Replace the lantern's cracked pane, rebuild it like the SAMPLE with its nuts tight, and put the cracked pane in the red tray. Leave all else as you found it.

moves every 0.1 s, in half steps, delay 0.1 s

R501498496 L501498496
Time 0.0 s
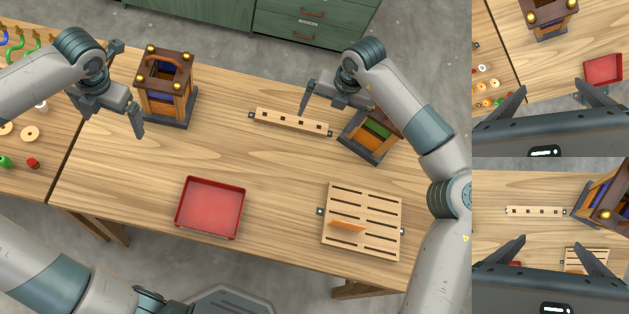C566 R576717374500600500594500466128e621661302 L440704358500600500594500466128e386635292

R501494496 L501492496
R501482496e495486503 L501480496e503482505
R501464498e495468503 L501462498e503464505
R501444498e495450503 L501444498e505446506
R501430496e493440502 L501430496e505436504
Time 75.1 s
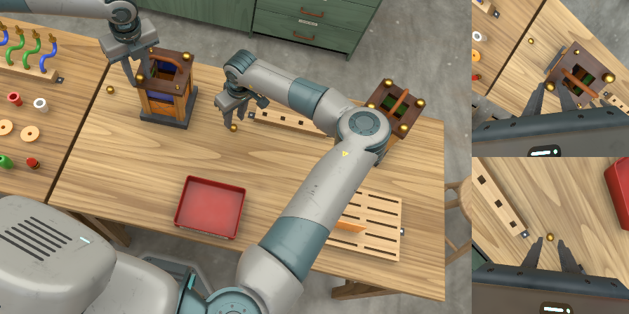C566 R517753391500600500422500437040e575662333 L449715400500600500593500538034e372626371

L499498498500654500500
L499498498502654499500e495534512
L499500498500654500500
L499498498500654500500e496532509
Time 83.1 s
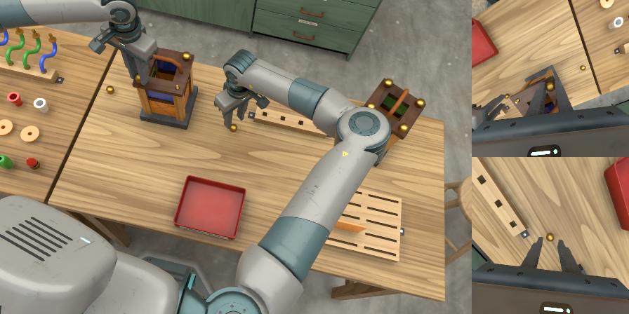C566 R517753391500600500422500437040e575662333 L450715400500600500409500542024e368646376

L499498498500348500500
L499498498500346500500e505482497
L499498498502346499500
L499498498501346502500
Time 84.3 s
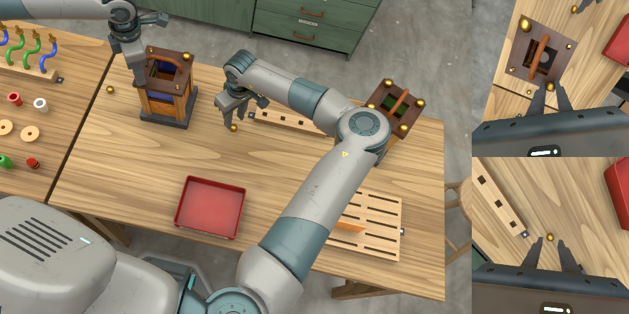C566 R517753391500600500422500437040e575662333 L450715400500600499546499411024e369636374

L499498498501344502500
L499498498501344502500e514470493
L499498498501344502500
L497498499500346500500e515466490
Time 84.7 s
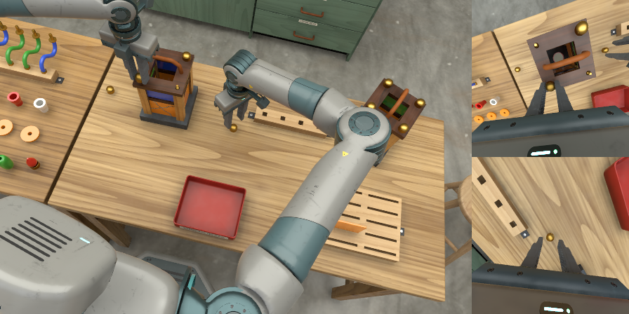C566 R517753391500600500422500437040e575662333 L450715400500600500599500485024e371630373

L497498499500346500500
L497498499500346500500
L499498498501344502500e520466490
L499496498500352500500
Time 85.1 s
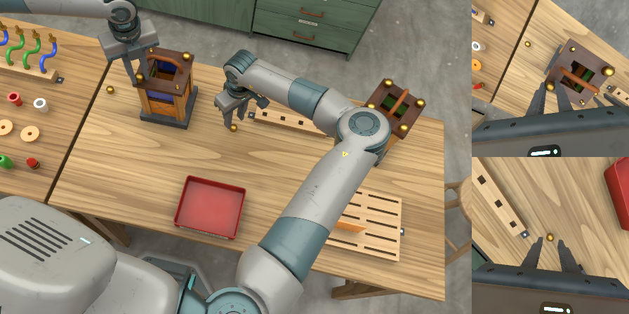C566 R517753391500600500422500437040e575662333 L450715400500600500578500563024e372625371

L499494498500392500500
L499490498500436500500
hold
hold
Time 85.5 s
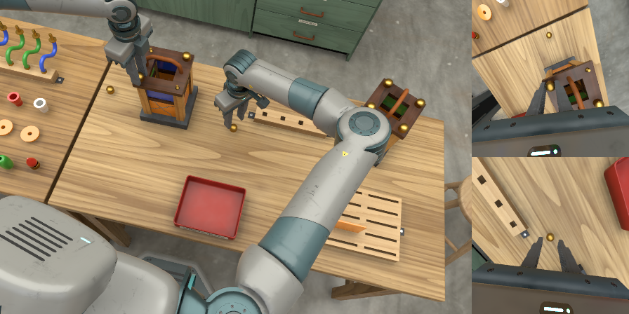C566 R517753391500600500422500437040e575662333 L450714401500600500542500591024e374622370

hold
hold
hold
L496464502500506500500
R496492500500506500500 L489432510500514500500e495478489
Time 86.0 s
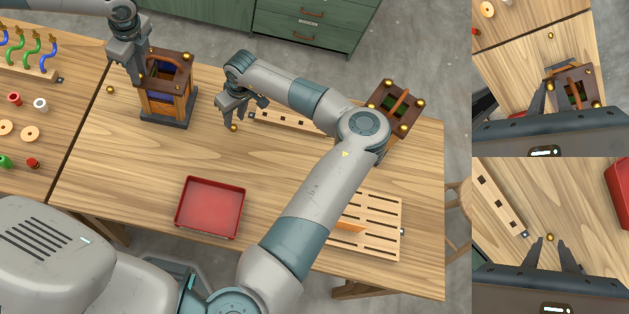C566 R517753391500600500422500437040e575662333 L449713401500600500540500592024e374621369

R483462511500538500500 L472402532500536500500e484478486
R466424526500578500500 L453394557500558500500e477490489
R452390538500612500500 L431410586500580500500e472512498
R442372545500632500500 L415436608500592500500e476532510
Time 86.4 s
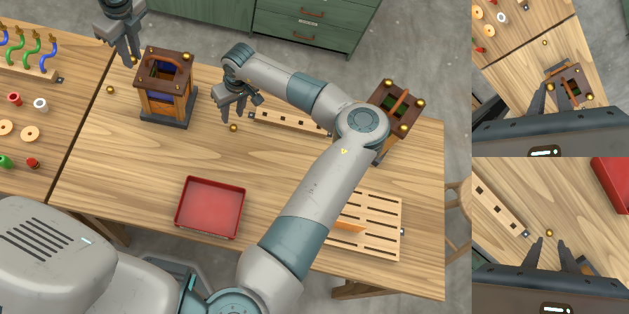C566 R514746393500600500410500457040e573660334 L445700406500600500557500582024e371618367

R437364548500642500500 L408476620500600500500e480550519
R436360550500648500500 L408514620502606499500e487566527
R438358549500650500500 L423564600503608501500e490578530
R437358548500650500500 L439606575503610501500e491592531
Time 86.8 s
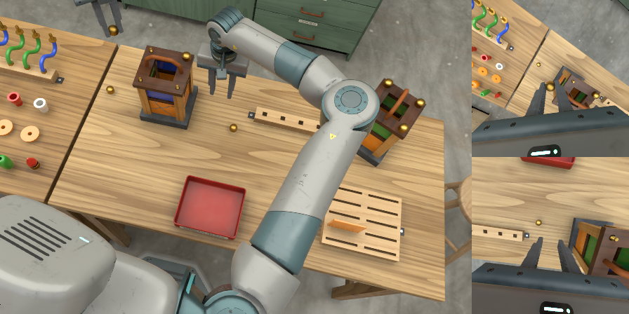C566 R503723402500600500409500541040e561645340 L430698427501600499594500534024e366627370

R435358549500650500500 L456638551503606501500e493598530
R433364549500648500500 L469654536503602501500e497600529
R422390559500648500500 L478660527503600501500e503602528
R414422566502644499500 L480662523503598501500e505602524
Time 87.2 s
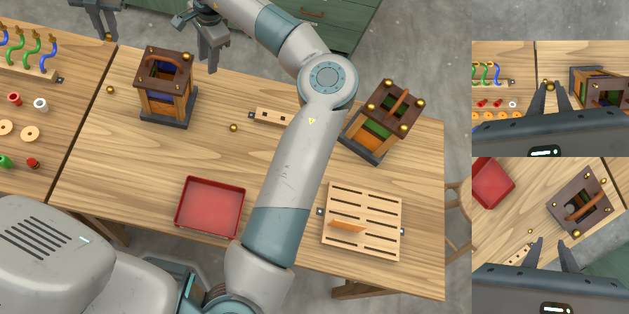C566 R493702411500600500467500594040e545632343 L424720435500600499598500479024e364642374

R418468564502622499500 L482660522502596499500e512604523
R432502552502594499500 L482654522502592499500e513598518
R458516532502558499500 L487634518500578500500
R480512514 L490612512503564501500
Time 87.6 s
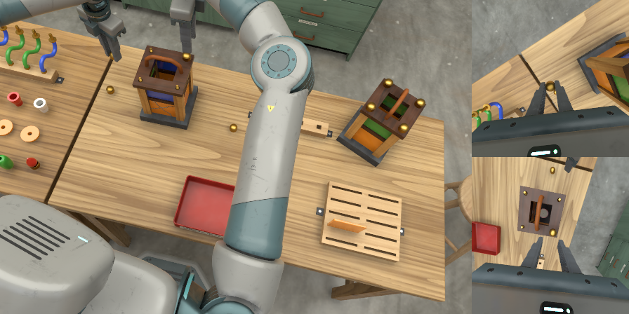C566 R481699420500600500523500597040e527632348 L421745439500600499576499435024e365656377

L495588507503546501500
L496574504503532501500
L496566502500520500500
L498562501500512500500
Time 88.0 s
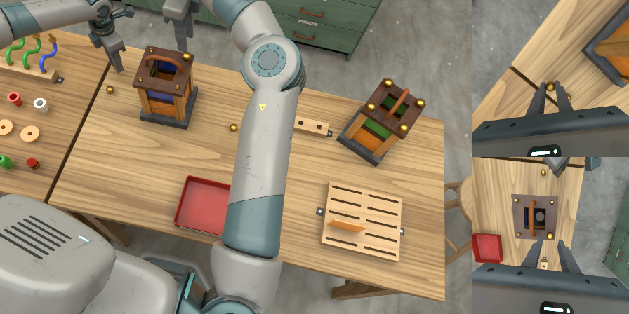C566 R480700421500600500528500596040e526632348 L420758440500600500560500420024e367665378

L500544500500508500500
hold
R503498496
hold
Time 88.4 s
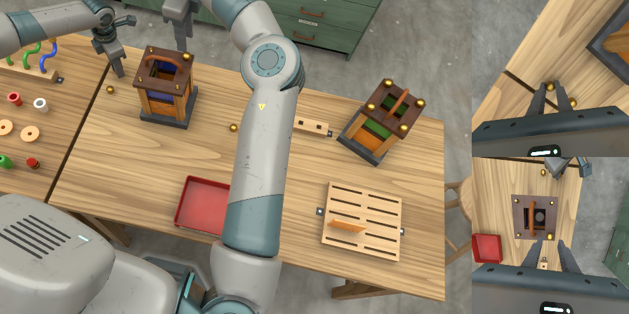C566 R480700421500600500528500596040e526632348 L420764440500600500557500418024e368669378

hold
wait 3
R504498496
hold
hold
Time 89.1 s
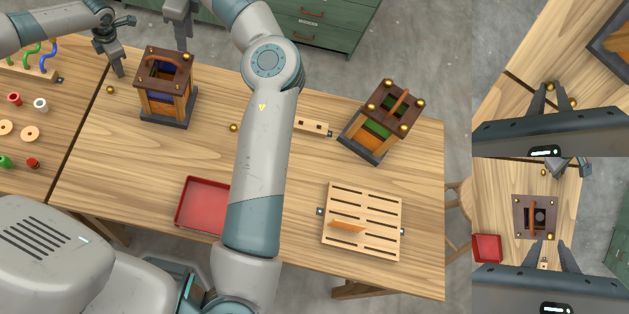C566 R480700421500600500528500596040e526632348 L420764440500600500557500418024e368669378

hold
hold
R501530497 L501500497500500500516
R501562497
R501586497
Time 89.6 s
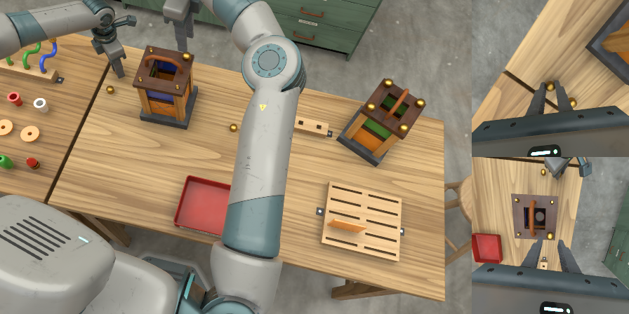C566 R480702421500600500528500596040e527634349 L420764440500600500557500418040e368669378

R501586497 L501492497
R502564495 L501470497e505482502
R502534495500492500460 L501446497
R502512495501454502500 L501430497
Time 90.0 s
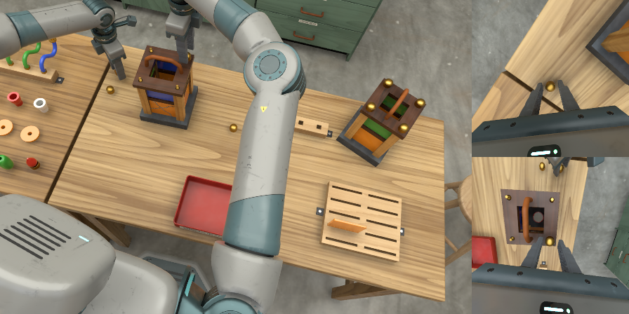C566 R480715421500600500528500596034e528639350 L420763440500600500557500418040e367667378

R502502495500408500500 L500432496
R500502496500372500500 L503452496
R501502497500354500500
R501502497500348500500 L501488497
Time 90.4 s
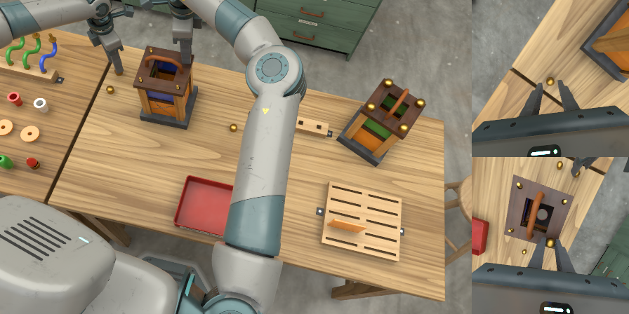C566 R480715421500600501482499598024e529642350 L420753440500600500557500418040e366662378

R503502496498346501500
R503502496500344500500
R503502496500344500500
R503502496500344500500
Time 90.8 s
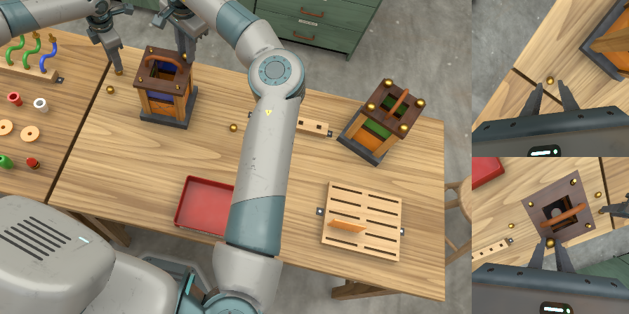C566 R480715421500600501415500553024e530644351 L420753440500600500557500418040e366662378

R503502496499344498500
R503502496499344498500
R503502496499344498500
R503502496500344500500
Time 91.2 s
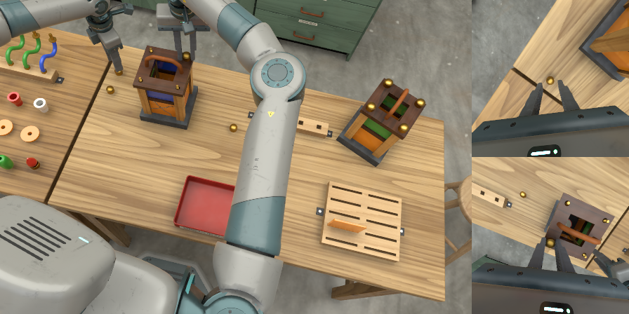C566 R480715421500600500404500473024e531647351 L420753440500600500557500418040e366662378

R504502496500344500500
R503502496500344500500e495512503
R503502496500344500500
R503502496500344500500
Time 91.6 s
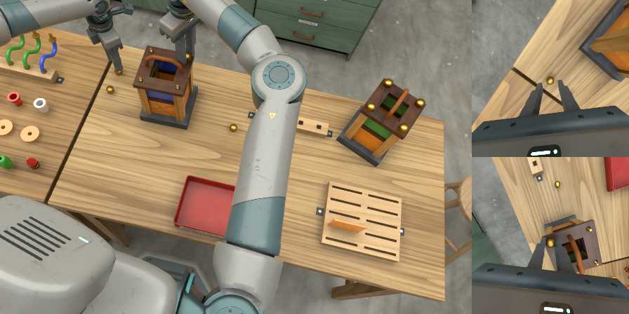C566 R480715421500600500446500416024e531648351 L420753440500600500557500418040e366662378

R503502496502344499500
R503502496502344499500
R503502496502344499500
R504502498500344500500
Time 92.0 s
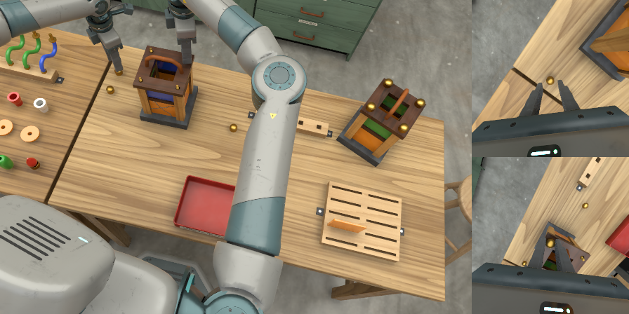C566 R480715421500600500537500407024e531650352 L420753440500600500557500418040e366662378

R504502498500344500500
R502502499500344500500
R501502497502350499500
R501502497500390500500
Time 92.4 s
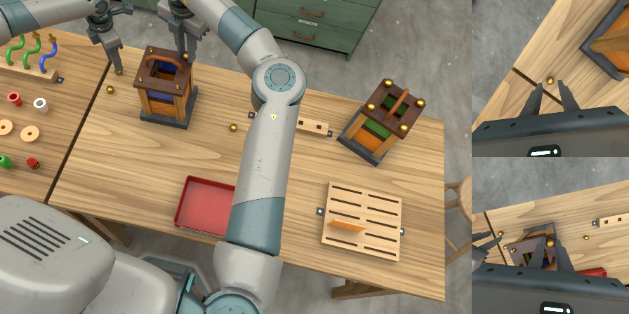C566 R480715421500600500589500455024e531651352 L420753440500600500557500418040e366662378

R503502496500434500500
hold
hold
hold
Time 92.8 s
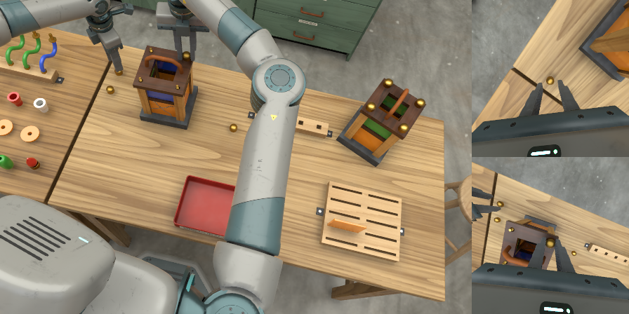C566 R480715421500600500600500501024e531652352 L420753440500600500557500418040e366662378

hold
hold
hold
L503498496
L503496496
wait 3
R501502497500546500510
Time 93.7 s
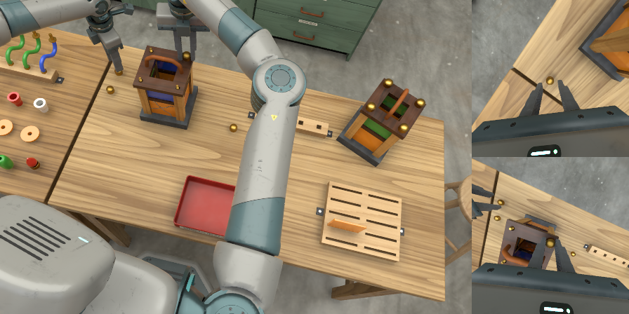C566 R480715421500600500600500503024e531652352 L420753440500600500557500418040e366662378

R501502497500594500500
R501500497500632500500
R501496497500646500500
R503496496500652500500
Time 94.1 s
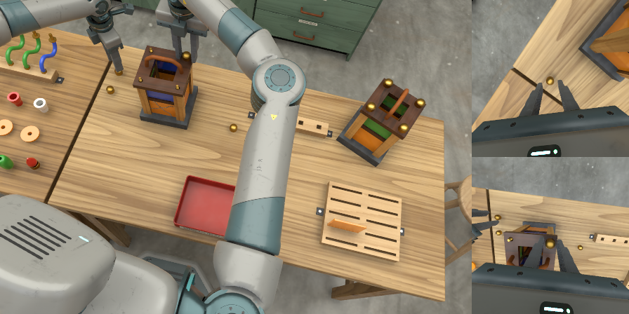C566 R480715421500600500590500457034e531651352 L420753440500600500557500418040e366662378

R503496496500654500500e493490499
R503498496502654499500
R501498497502654499500
R501498497500654500500
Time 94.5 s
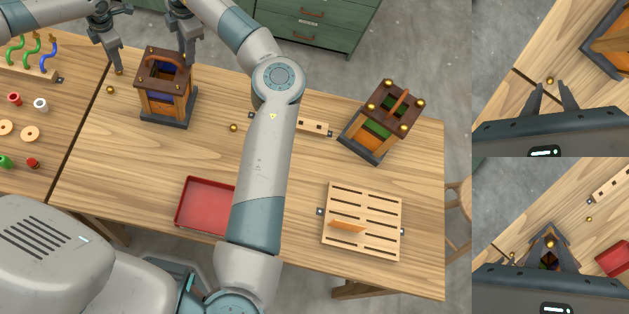C566 R480715421500600500529500404034e531649352 L420753440500600500557500418040e366662378

R501498497501656502500
R503498496501656502500
R503498496500654500500
R503498496500654500500 L503498496
